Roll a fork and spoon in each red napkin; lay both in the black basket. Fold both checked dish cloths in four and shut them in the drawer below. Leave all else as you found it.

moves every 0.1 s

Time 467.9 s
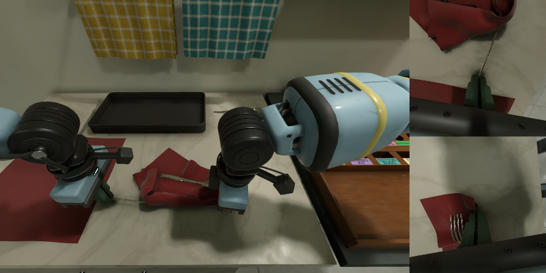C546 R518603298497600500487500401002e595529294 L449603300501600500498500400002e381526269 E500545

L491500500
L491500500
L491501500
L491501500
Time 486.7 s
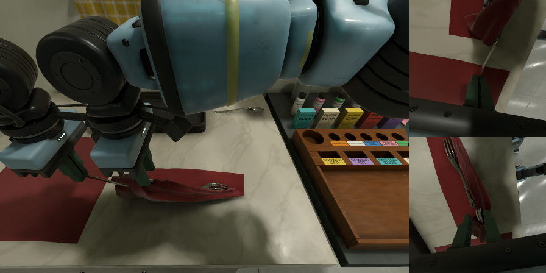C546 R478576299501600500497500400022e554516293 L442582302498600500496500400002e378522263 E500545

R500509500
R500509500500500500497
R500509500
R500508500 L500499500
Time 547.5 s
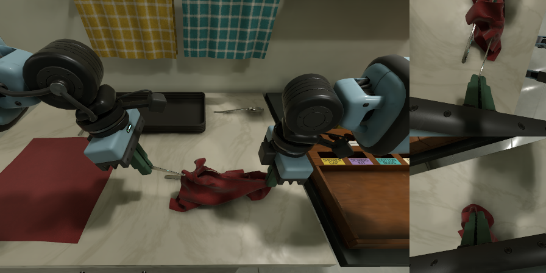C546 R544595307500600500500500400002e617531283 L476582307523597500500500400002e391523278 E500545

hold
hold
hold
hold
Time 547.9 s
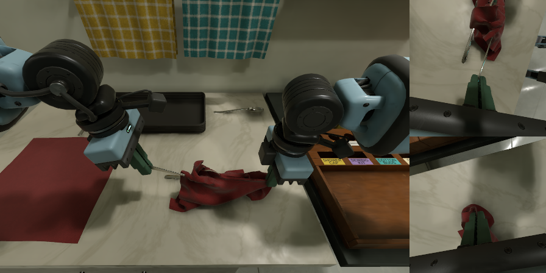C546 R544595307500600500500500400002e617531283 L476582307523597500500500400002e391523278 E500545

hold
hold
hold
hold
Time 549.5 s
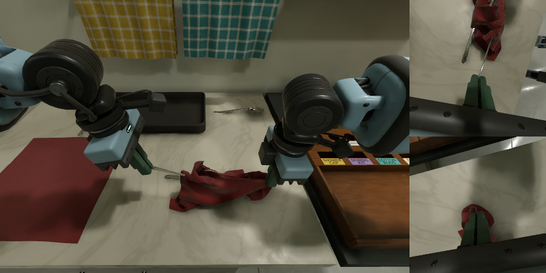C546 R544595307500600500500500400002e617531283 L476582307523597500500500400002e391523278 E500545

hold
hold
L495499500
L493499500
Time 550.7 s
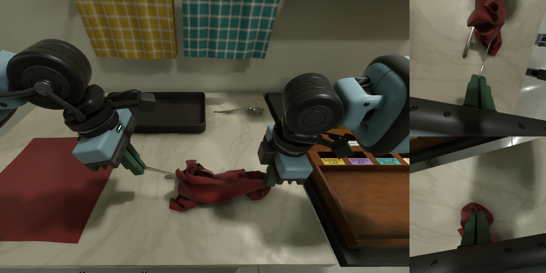C546 R543595307498600500501500400002e617531283 L472581306524597500500500400002e388524275 E500545

L487498501
L488498501
L488498501
L488498500
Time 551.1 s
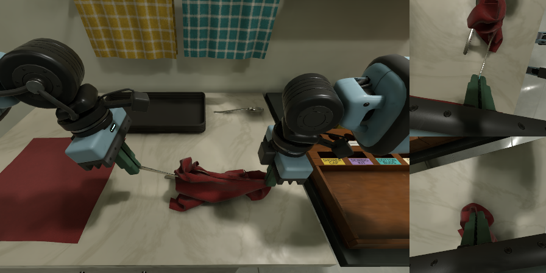C546 R543595307499600500500500400002e617531283 L469581306524597500500500400002e386524274 E500545

L488498500
L487498501
L488498501
L490498501
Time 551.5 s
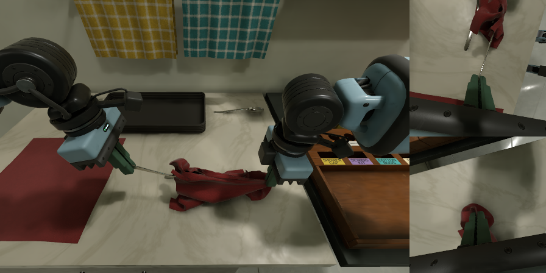C546 R544595307499600500500500400002e617531283 L466581306523597500500500400002e385525272 E500545

L489498500
L489498500
L490498500
L490498501
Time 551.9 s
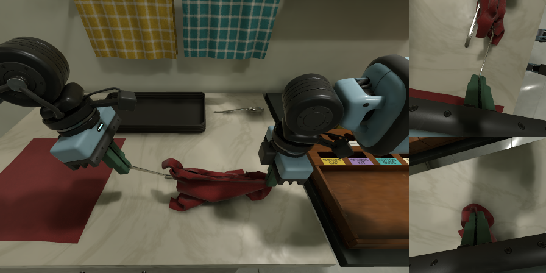C546 R544595307500600500500500400002e617531283 L464581306523597500500500400002e383525271 E500545

L489498501
L490498501
L492499500
L492499500
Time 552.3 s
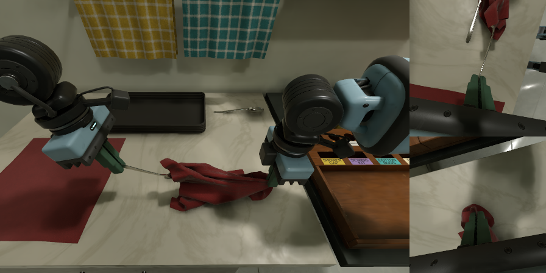C546 R545595307501600499500499400002e618531283 L461580306523597500500500400002e381526269 E500545

L492499500
L492499500
L492499500
L493499500
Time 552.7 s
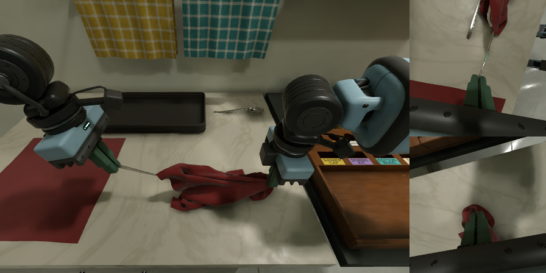C546 R545595307501600499500499400002e618531283 L458580306522597500500500400002e380526267 E500545

L493499500
L493499500
L494499500
hold
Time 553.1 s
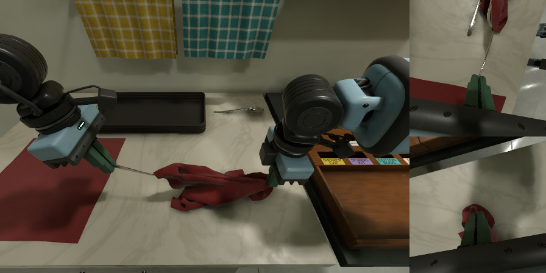C546 R545595307501600500500500400002e618531283 L457580306523597500500500400002e379527266 E500545

L497500500
hold
hold
hold
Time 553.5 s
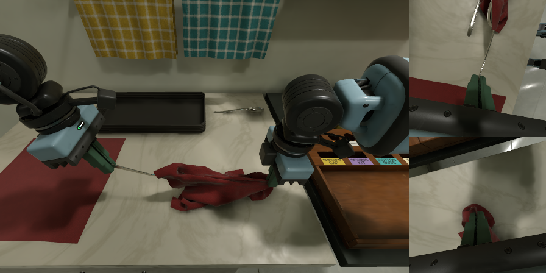C546 R545595307501600500500500400002e618531283 L456580306523597500500500400002e378527266 E500545

hold
L496499501
L494499501
L493499500
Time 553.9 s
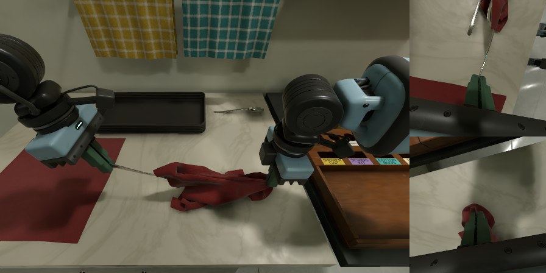C546 R545595307500600500500500400002e617531283 L456580306523597500500500400002e378527265 E500545

L492499500e497498495
L491499500e497496494
L491499500e496499494
L493499500
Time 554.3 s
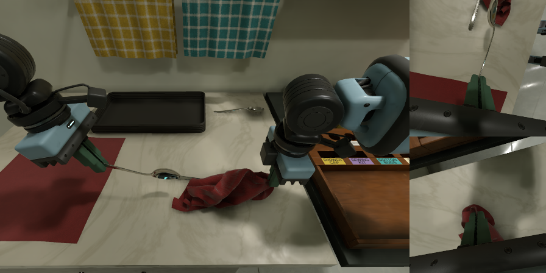C546 R545595307502600499500499400002e618531283 L452579306522598500500500400002e377526263 E500545

L494499500
L495499500
L495500500
L494500500
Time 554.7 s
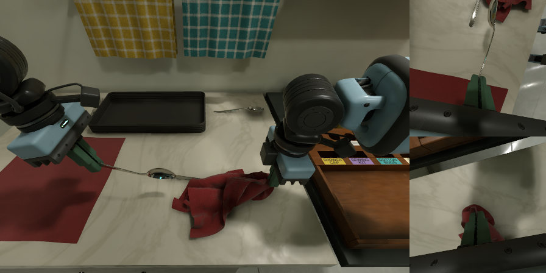C546 R545595307502600499500499400002e618531283 L450579306522598500500500400002e375527261 E500545

L494500500
L495499500
L495499500
L494499500
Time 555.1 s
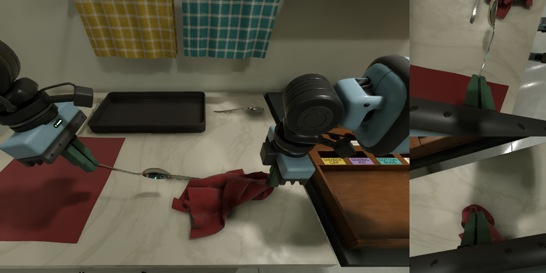C546 R545595307502600499500499400002e618531283 L447579306522598500500500400002e374528260 E500545

L494500500
L495500500
L495500500
L494499500
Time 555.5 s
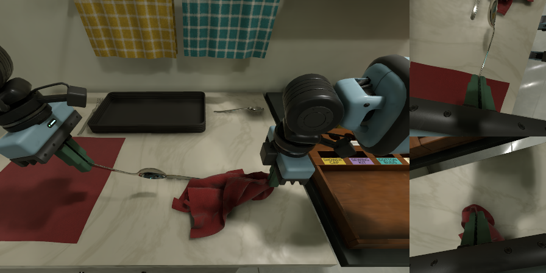C546 R545595307502600499500499400002e618531283 L445579306522598500500500400002e373528258 E500545

L494499500
L495500500
L495500500
L494499500
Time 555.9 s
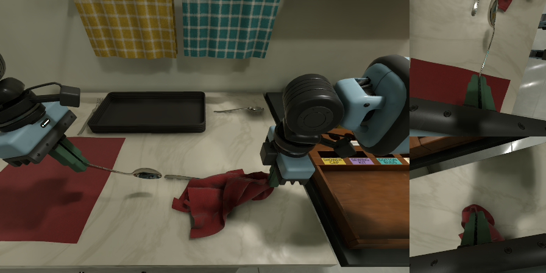C546 R545595307502600499500499400002e618531283 L442579306522598500500500400002e372529257 E500545

L494499500
L495499500
L495500500
L494500500
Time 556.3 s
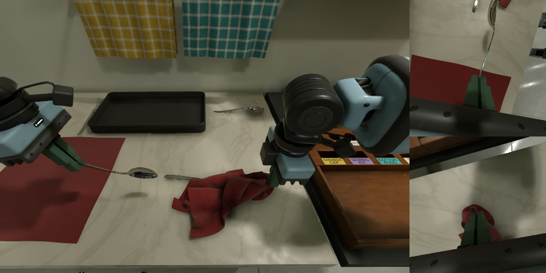C546 R545595307502600499500499400002e618531283 L440578306522598500500500400002e371530255 E500545

L494500500
L495499500
L495499500
L494499500
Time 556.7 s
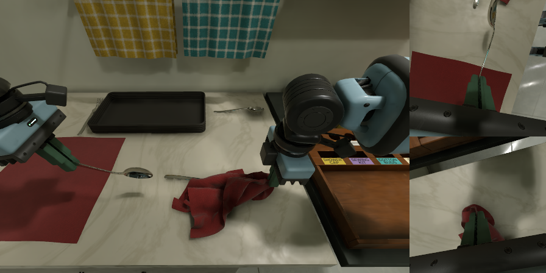C546 R545595307502600499500499400002e618531283 L437578306522598500500500400002e370530253 E500545

L494500500
L495500500
L495500500
L495499500
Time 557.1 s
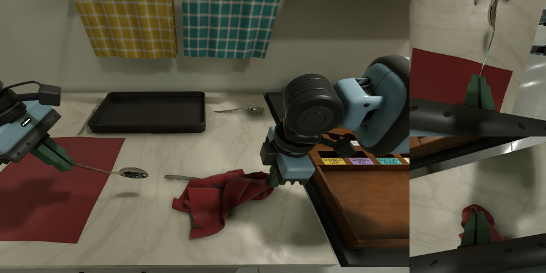C546 R545595307502600499500499400002e618531283 L435578306522598500500500400002e369531252 E500545

L494499500
L495499500
L497500500
hold
